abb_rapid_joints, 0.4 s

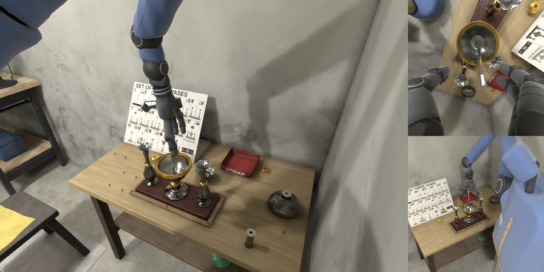R joints 18 125 -59 132 -49 -2 150, 251 -718 1029, -9 -13 -99, 77 -64 2, 106, tips 0 -69 177, 15 59 178, -15 59 178. Torso joints 807. Base. Camera -375 -378 1493, 67 -50 -54, -61 -79 -2
MoveAbsJ [17.9,125.1,-58.9,132.4,-49.3,-2.3,149.8], vmax, fine, tool0;
g_MoveTo 105.5;
Set_thumb [0.0,-69.0,176.6];
Set_index [15.2,59.1,178.0];
Set_middle [-15.2,58.9,177.8];
Set_torso [806.8];
Set_base [0.0,0.0,0.0];

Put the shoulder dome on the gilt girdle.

MoveAbsJ [21.1,130.0,-71.5,128.0,-42.3,-1.6,138.6], vmax, fine, tool0;
g_MoveTo 73.5;
Set_thumb [0.0,-54.4,176.6];
Set_index [15.2,39.7,167.8];
Set_middle [-15.2,38.2,165.5];
